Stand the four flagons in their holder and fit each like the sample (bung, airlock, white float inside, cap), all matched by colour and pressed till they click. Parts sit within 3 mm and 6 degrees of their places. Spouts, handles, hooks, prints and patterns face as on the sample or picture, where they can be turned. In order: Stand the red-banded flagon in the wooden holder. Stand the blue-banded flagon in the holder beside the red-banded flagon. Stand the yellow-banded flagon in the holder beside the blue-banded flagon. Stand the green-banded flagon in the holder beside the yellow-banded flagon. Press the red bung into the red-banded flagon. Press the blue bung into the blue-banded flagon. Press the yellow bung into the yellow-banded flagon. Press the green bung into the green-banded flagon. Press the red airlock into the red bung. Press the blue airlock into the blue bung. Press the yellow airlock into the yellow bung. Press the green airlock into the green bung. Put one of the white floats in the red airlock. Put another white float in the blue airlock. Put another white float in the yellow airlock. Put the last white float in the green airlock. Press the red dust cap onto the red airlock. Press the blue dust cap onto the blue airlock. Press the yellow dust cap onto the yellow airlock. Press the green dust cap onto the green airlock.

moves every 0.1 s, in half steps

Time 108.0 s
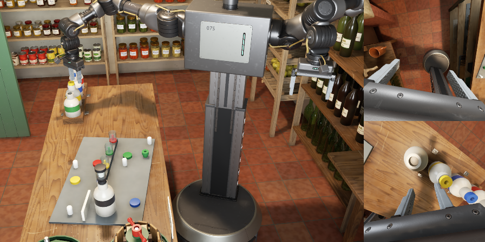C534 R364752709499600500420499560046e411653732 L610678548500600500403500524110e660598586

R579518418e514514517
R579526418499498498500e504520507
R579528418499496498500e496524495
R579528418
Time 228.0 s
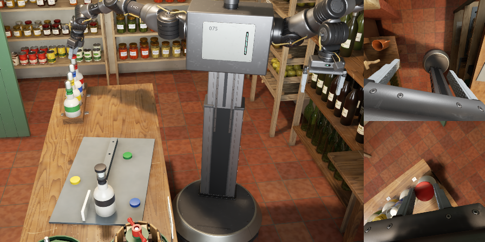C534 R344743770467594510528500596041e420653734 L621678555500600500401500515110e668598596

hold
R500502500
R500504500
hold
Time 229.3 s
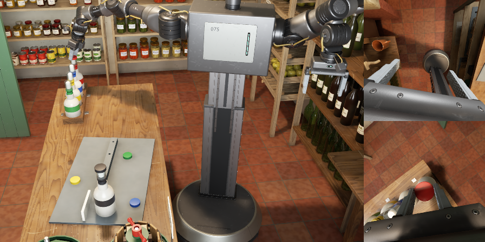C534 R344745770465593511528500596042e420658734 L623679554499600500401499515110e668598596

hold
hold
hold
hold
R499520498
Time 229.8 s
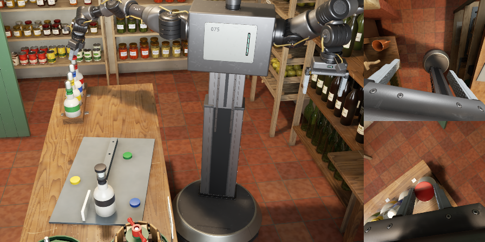C534 R344745770465593511528500596041e420659734 L623679554499600500401499515110e668598596

R499502498
R497494499
R499486498
hold
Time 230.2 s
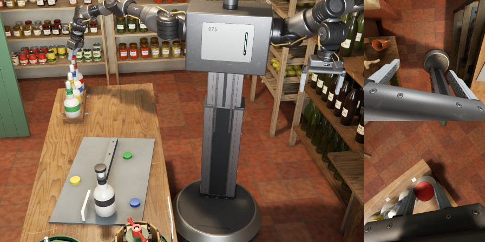C534 R343745770467594510528500596041e420656734 L621678555500600500401500515110e667598596

hold
hold
R504490499
hold
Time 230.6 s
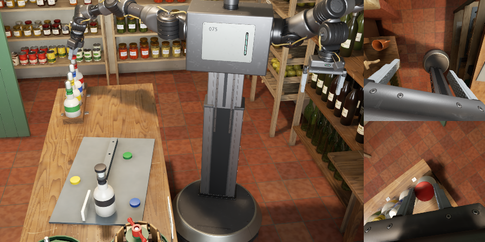C534 R344745770467594510528500596041e420656734 L621678555500600500401500515110e668598596

hold
R504492501
R504492501
R504498501
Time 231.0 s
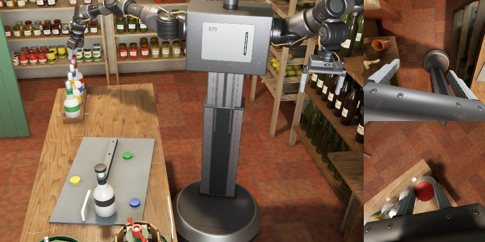C534 R344745770467594510528500596041e420656734 L621678555500600500401500515110e668598596

R504502501
R503502501
R502500499
hold
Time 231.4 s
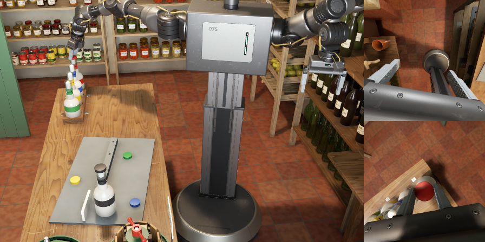C534 R344745770467594510528500596041e420657734 L622678555500600500401500515110e668598596

hold
hold
hold
R502500499500500500515
hold
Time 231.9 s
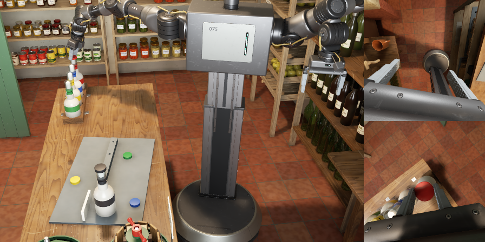C534 R344745770467594510528500596041e420657734 L622678555500600500401500515110e668598596

hold
R500500500
hold
R500500500
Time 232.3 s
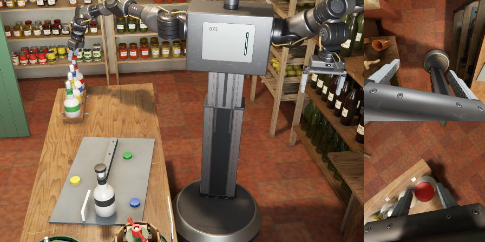C534 R344745770467594510528500596056e420657734 L622678555500600500401500515110e668598596

hold
hold
R503478495
R508458485500498500500
R522452457499496498500
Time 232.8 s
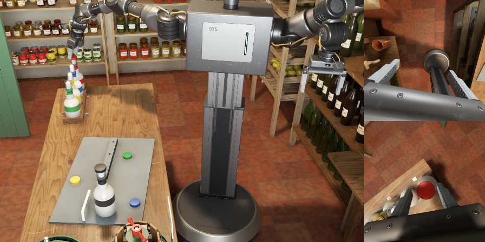C534 R344741769467594510528500596056e422653736 L621678555500600500401500515110e668598596

R536458428499492498500e542428527
R543476405500490500500e546434525
R547496397500488500505
R546514393497486499500
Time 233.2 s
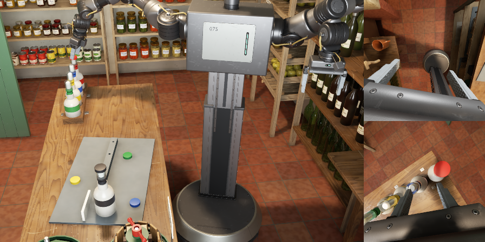C534 R353736752467594508522499598056e430640741 L622679555500600500401500515110e668598596

R547522395497484499500
R547524395499484498500
R547524395499484498500
R549524395499482498500
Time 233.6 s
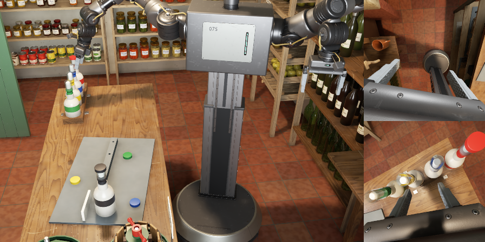C534 R362741730467594504511499599061e433639742 L621678555500600500401500515110e668598596

R549526395499482498500
R549526395499482498500
R547526397499480498500
R545524398499480498500
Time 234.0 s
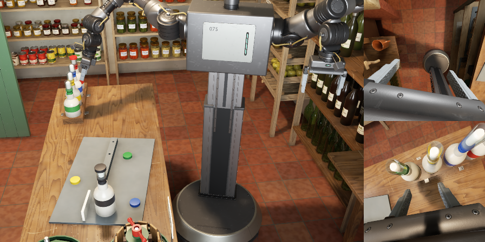C534 R372746709467595500498499600061e430640741 L622678554500600500401500515110e668598596

R547524395499480498500
R549524395499478496500
R549524396499478498500
R547524397499478498500
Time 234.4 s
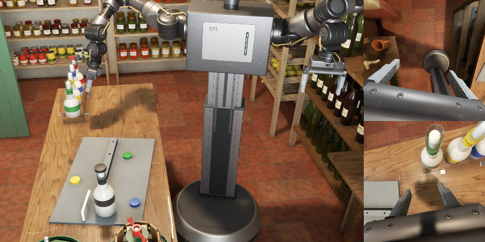C534 R382751687469595495483499599061e421644734 L622678555500600500401500515110e668598596

R547526395499478498500
R547526395499478498500
R547524397499478498500e437534426
R549524396501478497500e438538417
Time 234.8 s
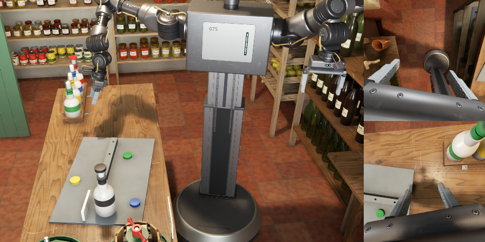C534 R391756666471595491468500595061e409649721 L622678555500600500401500515110e668598596

R549524396501478497500
R549524395499476498500
R549524396499476498500
R547524397501478497500
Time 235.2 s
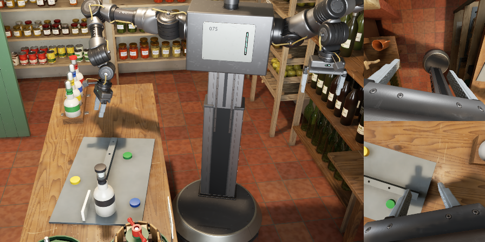C534 R402761644474596486453500588061e397656699 L622678555500600500401500515110e668598596

R547524397501478497500
R547524397499478498500
R550524398500478500500
R549524396502478499500
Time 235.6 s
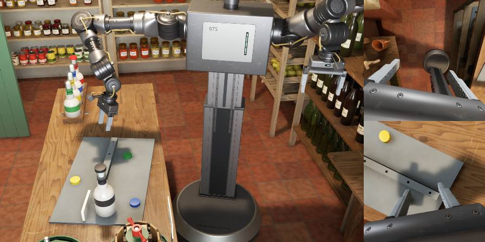C534 R411766623478596483439500580061e391663673 L622678554500600500401500515110e668598596

R549524396502478499500
R547522397501480497500
R549522396499480498500e520522383
R548524399500480500500
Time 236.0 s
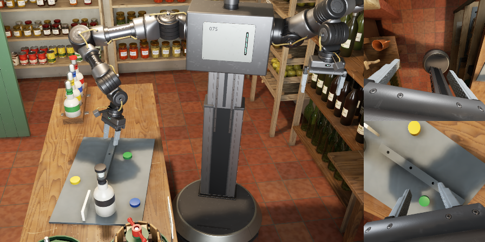C534 R421771602481596481428500570061e393670647 L622679554500600500401500515110e668598596

R548522399500480500500
R549524396501480497500
R550524398501482497500
R549524396500484500500
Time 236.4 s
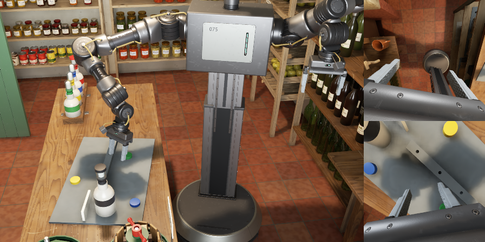C534 R430776583484597480420500560061e401675626 L622678554500600500401500515110e667598596

R548522399500484500500e553516410
R548524399500484500500
R547522397500484500500
R550524398500486500500
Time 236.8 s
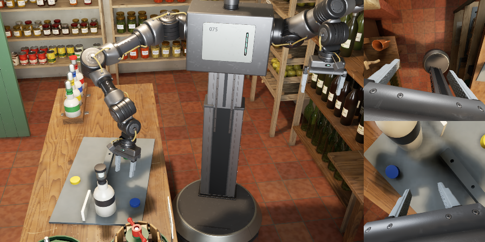C534 R441781559487597478413500549061e413679608 L622678554500600500401500515110e667598596

R547522403499488498500
R543520411499490498500e568516437
R535518424500492500500
R524518444500494500500
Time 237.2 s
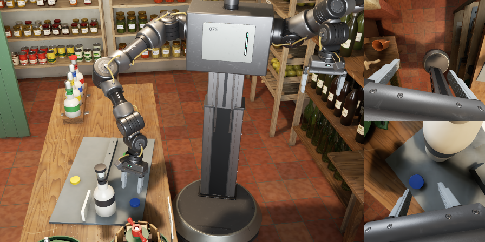C534 R449786543489597478410500543061e426682595 L622678554500600500401500515110e668598596

R516520465
R508512485
hold
R498500501
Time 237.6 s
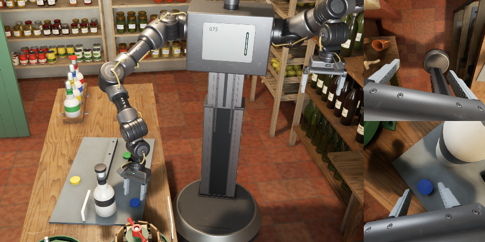C534 R452789536490597478409500542061e431685593 L622679554500600500401500515110e668598596

hold
hold
R500524500
R500546500
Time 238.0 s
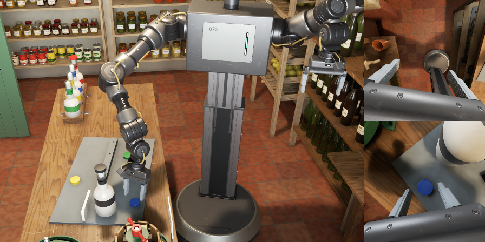C534 R452790536490597478409500542061e431686593 L622678555500600500401500515110e668598596

R500550500
R502536499
R500518500
hold
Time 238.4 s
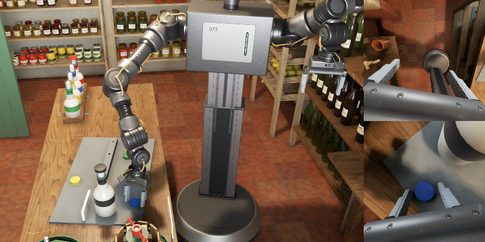C534 R452798536490597478409500542061e435691593 L622678554500600500401500515110e668598596

hold
R501500502500500500468
R500500500
hold
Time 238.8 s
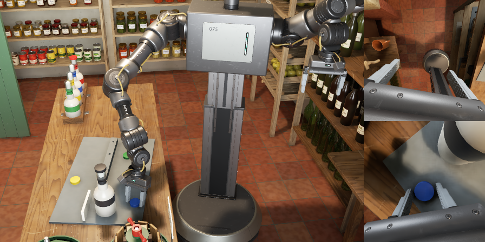C534 R452798536490597478409500542046e435691593 L622678554500600500401500515110e668598596

hold
hold
hold
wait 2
R496478508e484478503
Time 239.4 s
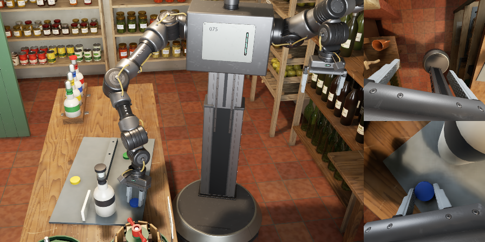C534 R452798536490597478409500542041e435691593 L622678554500600500401500515110e668598596

R490458520
R475450548
R461458577
R452466595500502500500
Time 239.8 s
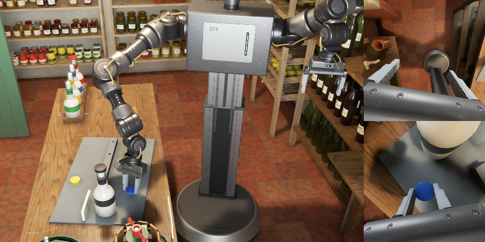C534 R448789545490597478409500542041e424684599 L622679554500600500401500515110e668598596

R449470598e424468570
R448470600500504500500e427466575
R448470602e432470582
R450472602502504499500e436474589
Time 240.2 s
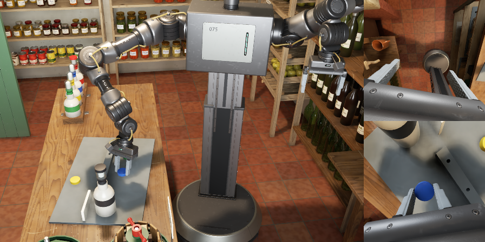C534 R436782568489597478410500544041e408678615 L622679554500600500401500515110e668598596

R450472600502504499500e443472591
R448470602500504500500
R448472602500504500500
R448472602500504500500
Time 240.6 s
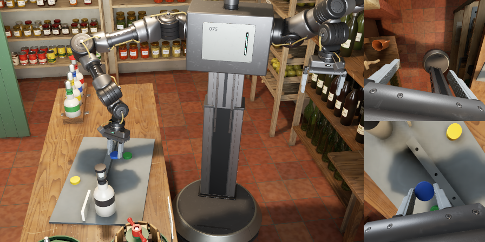C534 R427777586489597478411500546041e397673635 L622679554500600500401500515110e668598596

R450472602500504500500
R450470602500504500500
R450470602502504499500
R448470602502504499500
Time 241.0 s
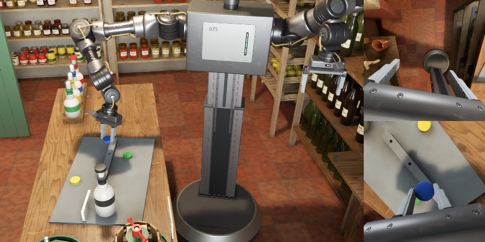C534 R415770610488597479413500549041e391667661 L622678555500600500401500515110e668598596

R448472602500504500500
R448472602500504500500
R450470602500506500500e524468635
R452470599500506500500e533472630
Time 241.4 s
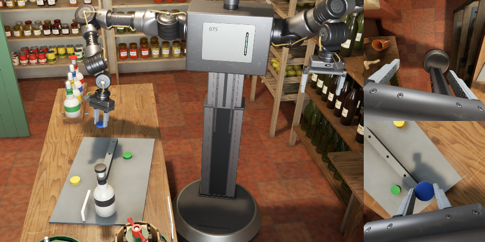C534 R405764631487597479415500552041e393659688 L622679555500600500401500515110e668598596

R450472600
R448472602500504500500
R448470602500506500500
R448470602501506502500e557468595
